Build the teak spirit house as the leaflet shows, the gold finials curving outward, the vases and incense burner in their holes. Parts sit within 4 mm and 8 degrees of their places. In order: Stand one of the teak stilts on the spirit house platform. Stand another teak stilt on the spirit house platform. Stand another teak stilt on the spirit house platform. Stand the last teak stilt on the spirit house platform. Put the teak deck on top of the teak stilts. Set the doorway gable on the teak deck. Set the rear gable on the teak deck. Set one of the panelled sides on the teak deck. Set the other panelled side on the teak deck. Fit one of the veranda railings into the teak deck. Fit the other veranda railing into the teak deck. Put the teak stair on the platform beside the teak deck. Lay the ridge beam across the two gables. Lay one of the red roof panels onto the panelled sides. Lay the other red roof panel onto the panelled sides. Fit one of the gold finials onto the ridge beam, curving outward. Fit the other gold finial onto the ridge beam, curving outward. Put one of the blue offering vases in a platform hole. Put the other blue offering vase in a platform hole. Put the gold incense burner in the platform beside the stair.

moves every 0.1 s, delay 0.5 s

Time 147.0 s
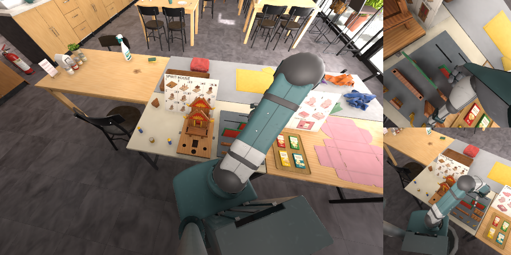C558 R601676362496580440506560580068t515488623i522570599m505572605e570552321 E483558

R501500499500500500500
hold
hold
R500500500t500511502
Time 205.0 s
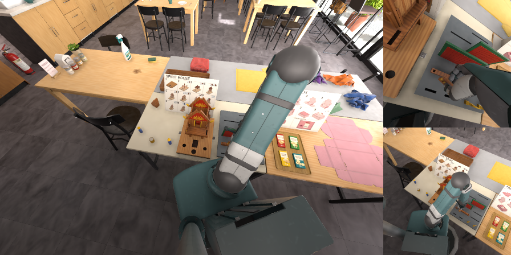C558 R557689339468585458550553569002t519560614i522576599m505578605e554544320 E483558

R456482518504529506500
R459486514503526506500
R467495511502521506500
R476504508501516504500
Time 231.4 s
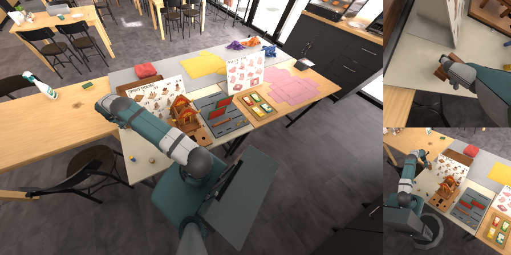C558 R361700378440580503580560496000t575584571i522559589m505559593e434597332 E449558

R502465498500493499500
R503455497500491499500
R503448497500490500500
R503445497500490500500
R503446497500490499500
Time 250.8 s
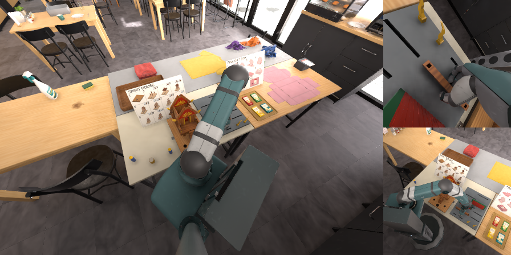C557 R557712399463584540536553423012t516543620i523569599m505571603e540578355 E449558

Rt503521487
hold
Rt502521487
R501501498
R501497498
R501493498
R501487499t504520487
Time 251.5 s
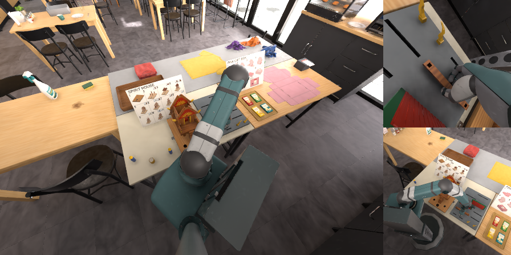C558 R557711399463584540536553423008t518549620i523571598m505572603e540578355 E449558

R501483499
R501484499t504520488
R500487499m500498500
R499491500
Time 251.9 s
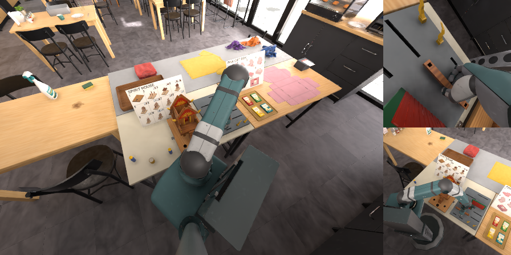C558 R557710399463584540536553423008t517550619i523572599m505574604e539577354 E449558

R499495501
hold
R500499500
hold
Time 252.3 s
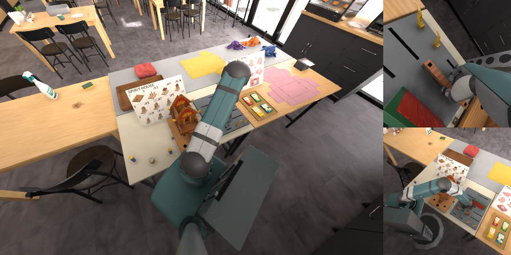C558 R557704398463584540536553423008t518550619i523572599m505574604e538572352 E449558

hold
hold
R500495500500499500500
R499488500500498500500
R498478500500497500500
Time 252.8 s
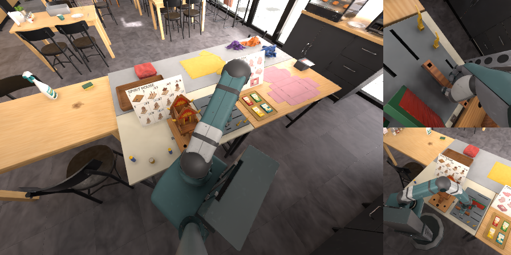C558 R557702398463584540536553423008t518551619i523572599m505574604e538571352 E449558

R495469499500495501500
R489460499501492501500
R484455499501489501500
R478455498501486501500
R473458498501483502500
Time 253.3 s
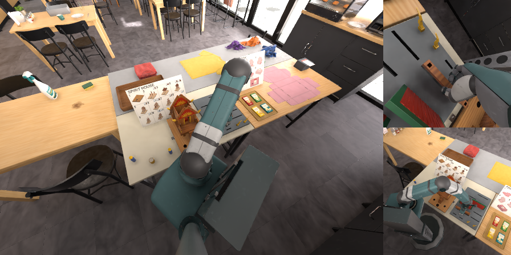C558 R556697398462584540538553424008t518551619i523572599m505574604e537567350 E449558

R468461499500481502500
R465464499500480502500
R462468498501478502500
R460470498501477502500
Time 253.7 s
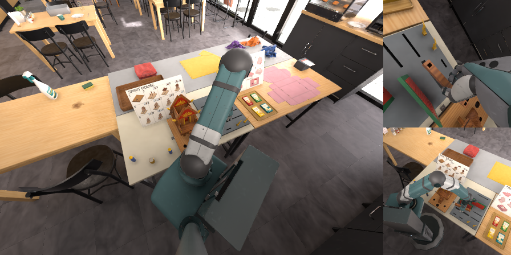C558 R549678398455583534549555432008t518551619i523572599m505574604e530554342 E449558

R460472498500476502500
R459473498500475502500
R459473498501474502500
R459473498501474502500
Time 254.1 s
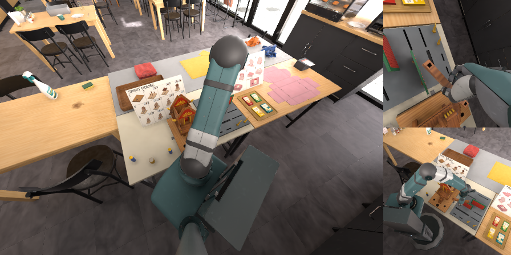C558 R535664397446581522564557448008t518551619i523572599m505574604e520544334 E449558

R458473498500474502500
R458473499500473502500
R459474500500473502500
R461477499500475502500
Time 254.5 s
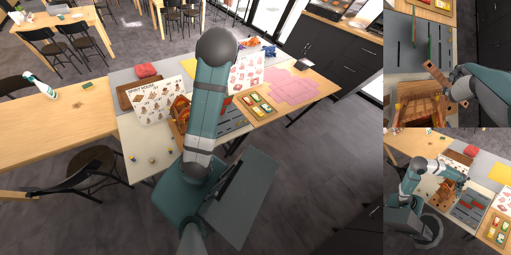C558 R516652395439579502576559474008t518551619i523572599m505574604e511539327 E449558

R467485499500479502500
R474493500500482501500
R484502501500488501500
R493508501500494501500
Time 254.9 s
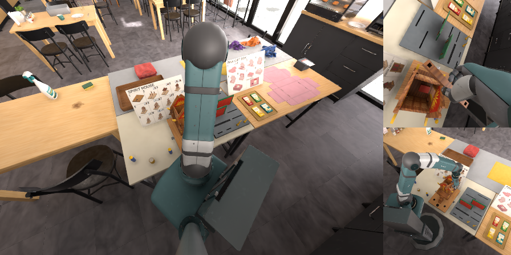C558 R497640393441577478578562507008t518551619i523572599m505574604e504536322 E449558

R498507500
R500504500
R501502500
hold
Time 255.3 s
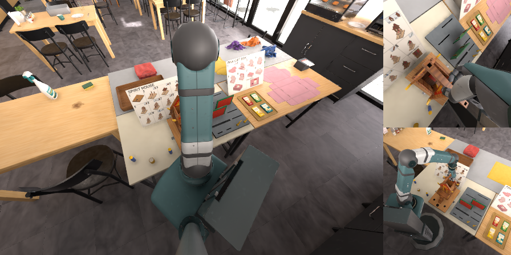C558 R483634392448576461571564530008t518551619i523572599m505574604e500536322 E449558

hold
R500500500
hold
hold
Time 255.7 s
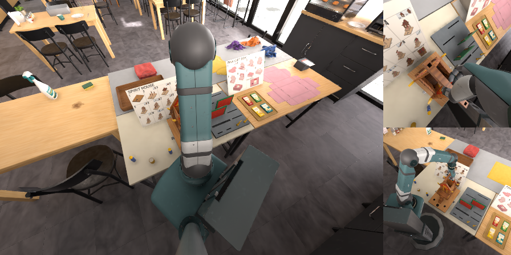C558 R482637392449576459570564532008t518551619i523572599m505574604e499536323 E449558

hold
R500504501500501500500
R500508501
R500510501
R499510500
R499510500
R498509500
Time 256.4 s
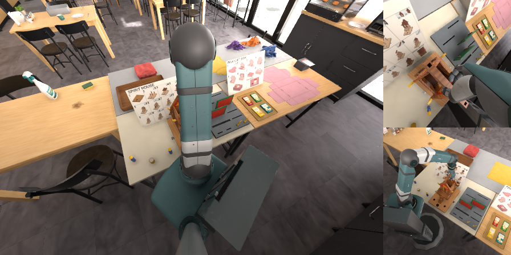C558 R482637392449576460570564532008t518551619i523572599m505574604e499537323 E449558

R498508500
R498506499
R498504499
hold
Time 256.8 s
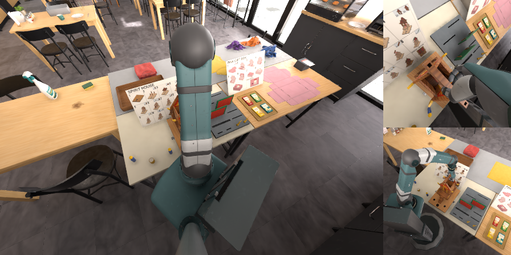C558 R482642392449576460570564531008t518551619i523572599m505574604e499538325 E449558

hold
hold
Rt498486504i500499500m500499500
Rt501486503
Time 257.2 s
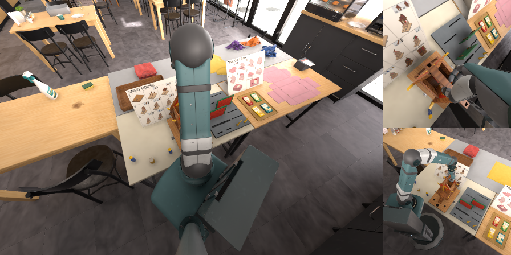C558 R481645392449576460570564531007t518551619i523572598m505574603e499538326 E449558

Rt503484504
Rt502486502i500501500m500501500
Rt498486501
Rt496487501
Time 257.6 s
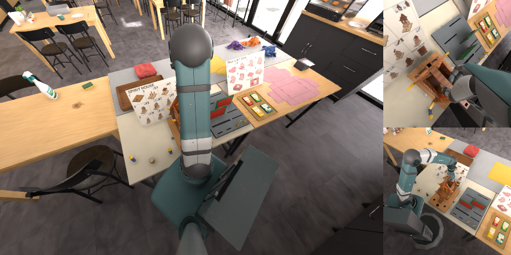C557 R481645392449576460570564531008t518550620i523571598m505573603e498538326 E449558

hold
Rt498496500
hold
Rt499500500
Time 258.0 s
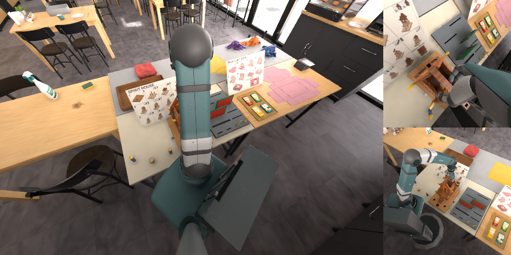C558 R481645392449576460570564531027t519531623i523571598m505574603e499538327 E449558

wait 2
R502497501
R503492502
R503486501
R504483501500502500500
R511487503501509499500
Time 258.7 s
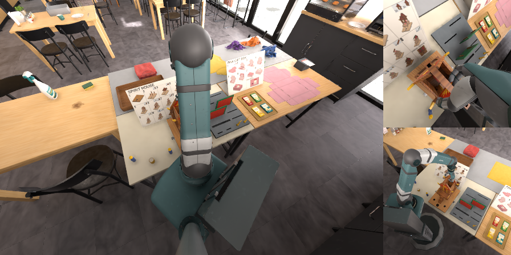C558 R481645392449576460570564531035t516522624i523572598m505574603e499538326 E449558

R520494506501515499500
R531504510502522498500
R538512513502528498500
R541518514502530498500
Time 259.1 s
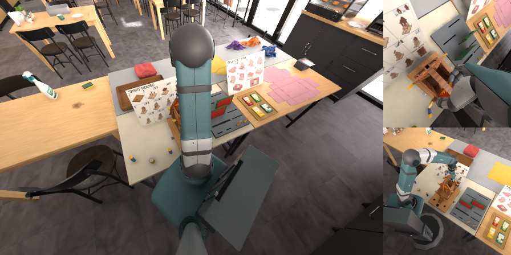C558 R483640393448576461571564530035t516523624i523572598m505574603e499537324 E449558

R542521514503530498500
R543521514503530498500
R543521513502530498500
R542522513502529498500
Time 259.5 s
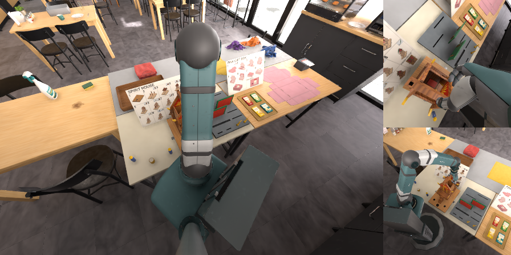C558 R495641398441578481579561508035t516523624i523572598m505574603e504537325 E449558

R541523513503528498500
R541524513503528498500
R540526512503527498500
R537530511502525499500
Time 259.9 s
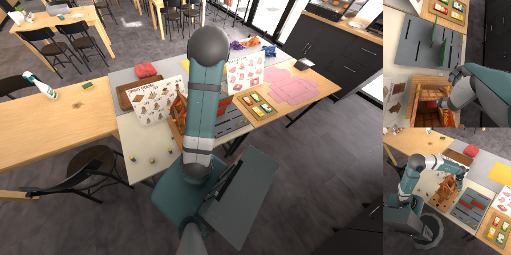C558 R514650405441580511576559474035t516523624i523572598m505574603e511541331 E449558

R534533510502523499500
R527534508502519499500
R519532505502514499500
R511524503502508499500
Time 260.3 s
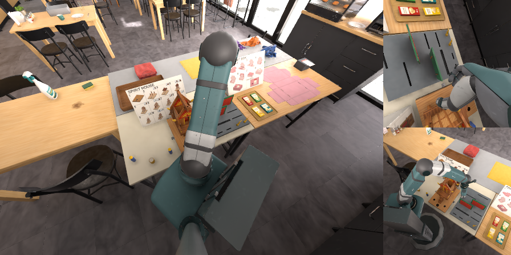C558 R533661412453581536561559447035t516523624i523572598m505574603e518547338 E449558

R505517501501505500500
R502510500
R500505501
R500502500
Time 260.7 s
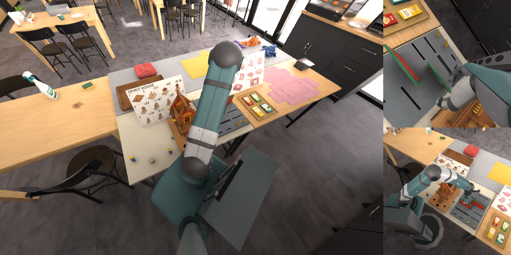C558 R546675416467580549544560433035t516523624i523572598m505574603e525556345 E449558

hold
hold
hold
hold
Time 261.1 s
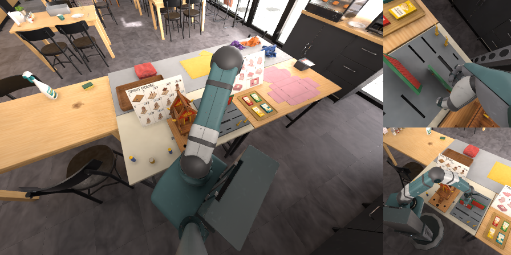C558 R547680416469580551541560431035t516523624i523572598m505574603e526559348 E449558

R499504500500501500500
R499509499
R499516499
R500520499
R500521500
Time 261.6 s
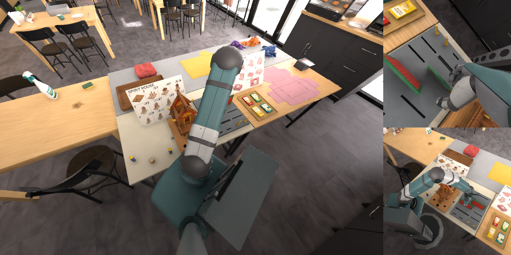C558 R547680416469580551541560431035t516523624i523572598m505574603e527559348 E449558

R500518500
R499513501
R498508502
hold
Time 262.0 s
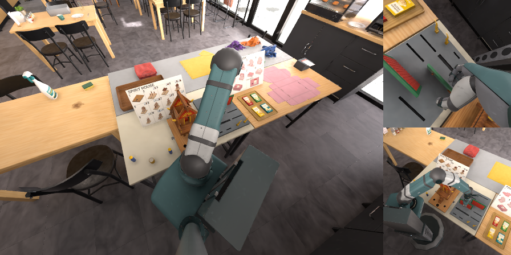C558 R547687416469580552540560431035t516523624i523572598m505574603e527562350 E449558

hold
hold
hold
Rt499510501
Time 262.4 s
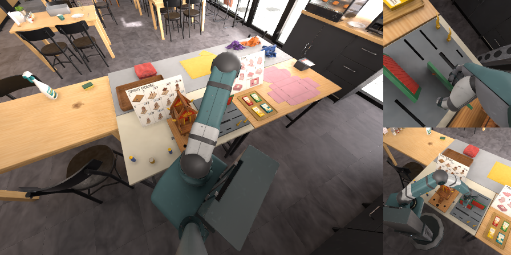C558 R547693416469580552540560431035t516523624i523572598m505574603e528566353 E449558

Rt500518497
Rt501522495
Rt503523493
Rt503518493
Rt503516494
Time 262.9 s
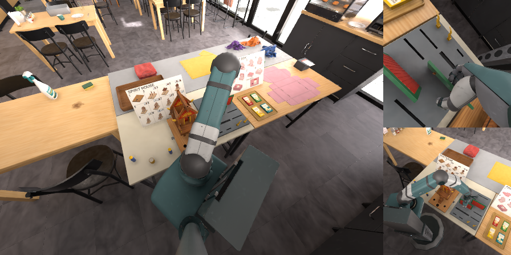C558 R547693416469580552540560431034t515524624i523572598m505574603e528567353 E449558

Rt503513495
hold
Rt502510495
Rt503513491m500499500
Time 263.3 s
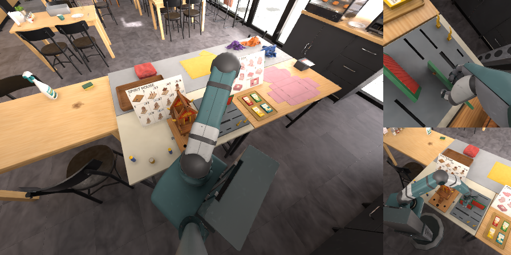C558 R547693416469580552540560431008t517550618i523572598m505574603e528566353 E449558

Rt503516488
Rt504517487
Rt504518486
R500497500
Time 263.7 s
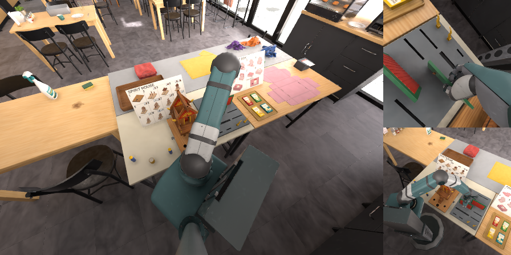C558 R547693416470580552540560431000t520559615i523573598m505575603e528566353 E449558

R500492500
R500487500
R500484500
R500484500
R500486500
R500491500
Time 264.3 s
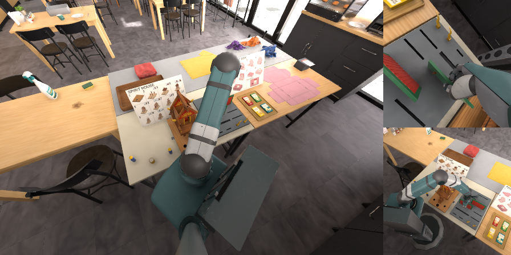C558 R547691416469580552540560431000t520561615i523574597m505576603e528565352 E449558

R500495500
hold
R500499500
hold
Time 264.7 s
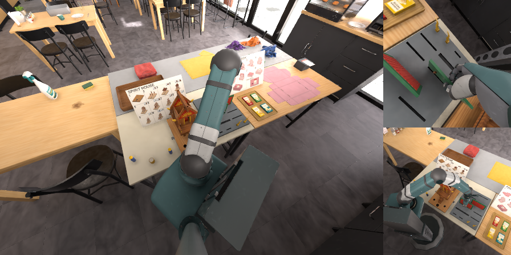C558 R547685416470580552540560431000t520561615i523575597m505576603e527562350 E449558

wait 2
R500494499500497500500
R500486499500494500500
R499475499500490500500
R499464499500486500500
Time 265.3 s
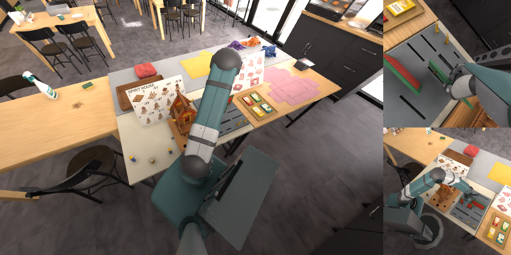C558 R547683417470580552540560431000t520561615i523575597m505576603e527561349 E449558

R499454499500482500500
R498448498500479500500
R496446497500477500500
R494445497500476500500
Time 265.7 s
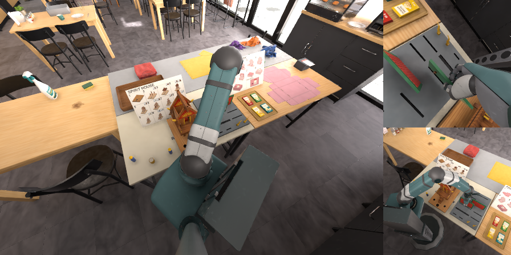C558 R546678416465580549546560435000t520561615i523575597m505576603e526557347 E449558

R490447495500474500500
R485450493500472500500
R479454491500468500500
R474460488499464500500
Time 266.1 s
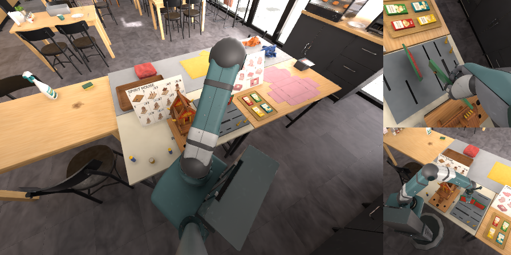C558 R545656415452580536564560452000t520561615i523575597m505576603e523548337 E449558

R472467487499462500500
R472473487500461500500
R472479487500461500500
R472483487499461500500
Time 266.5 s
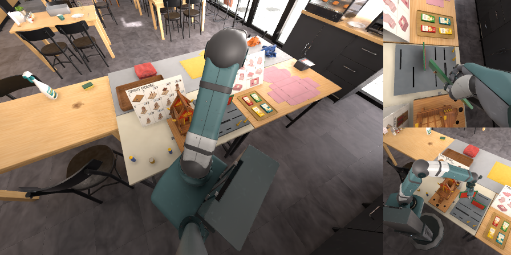C558 R538634411441580513578560484000t520561615i523575597m505576603e518540327 E449558

R473487488499462500500
R474489488500462500500
R475491488500462500500
R475491488500462500500
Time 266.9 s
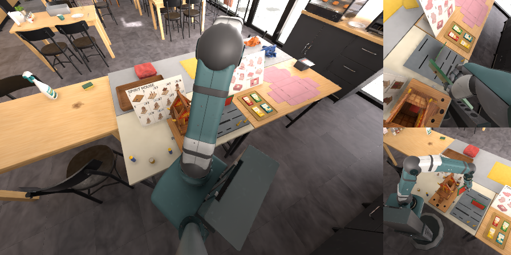C558 R526621403444580479574560530000t520561615i523575597m505576603e513536320 E449558

R476492489500462500500
R476492490500462500500
R476492490499462500500
R476492491499462500500
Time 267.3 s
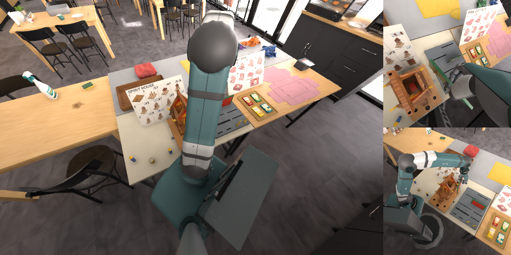C558 R515616397466580451546560566000t520561615i523575597m505576603e509534316 E449558

R477493492500462500500
R477493492500462500500
R477493493500462500500
R477494494500462500500
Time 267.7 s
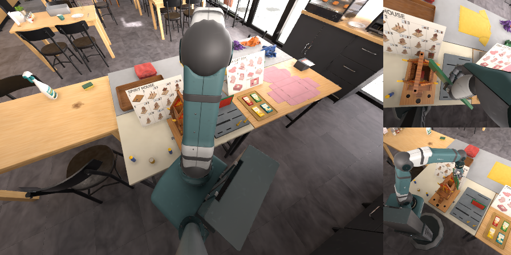C558 R504612391503580440496560580000t520561615i523575597m505576603e505532313 E449558

R476496494500462500500
R476498494500462500500
R476501495500462500500
R475505496500462500500
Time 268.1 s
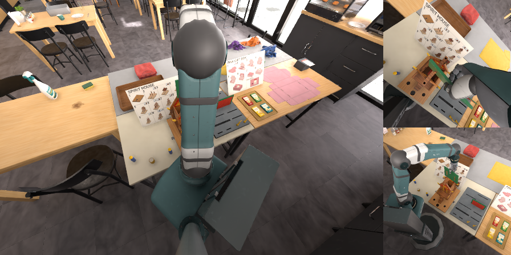C558 R497610388532580450457560568000t520561615i523575597m505576603e502532310 E449558

R475510496500462500500
R475515496500463500500
R477524496500464500500
R479532497500466500500
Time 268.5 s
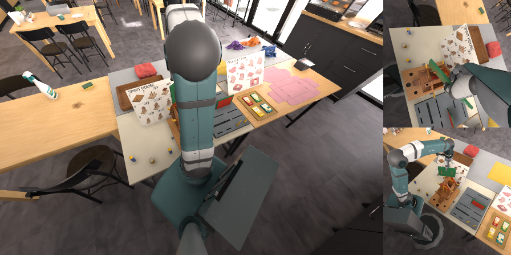C558 R487609387555580476427560533000t520561615i523575597m505576603e499531308 E449558

R484539498500471500500
R490541499500476500500
R495532500500483500500
R498522500500490500500
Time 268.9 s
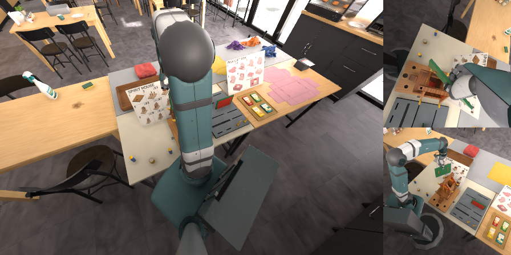C558 R476616386559580510421560488000t520561615i523575597m505576603e496531308 E449558

R500512500
R500506500500499500500
hold
hold
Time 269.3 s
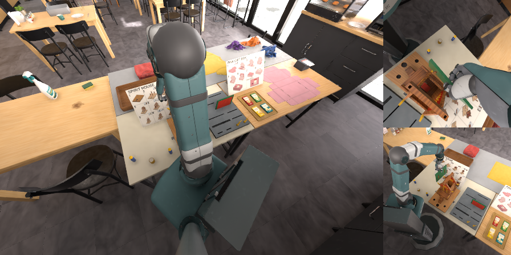C558 R471633387551580531432560459000t520561614i523575597m505576603e493533312 E449558

hold
hold
R500500500
hold
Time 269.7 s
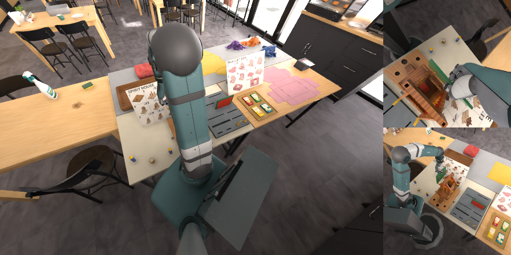C558 R471636387551580532432560457000t520561614i523575597m505576603e492534314 E449558

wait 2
R500505500t500503496
R500511500t499503496
R501513501
R501514501t499506496
R501512500501500500500t500508495
R501510500
R504506502500501500500
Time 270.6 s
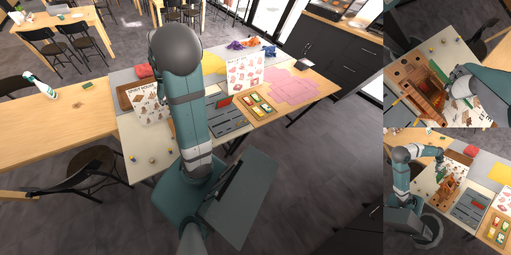C558 R471638387551580532432560457000t520560615i523574597m505575603e491534315 E449558

R507503503500502500500
R508501504500503500500
R507500503
R505500502500501500500t502507495
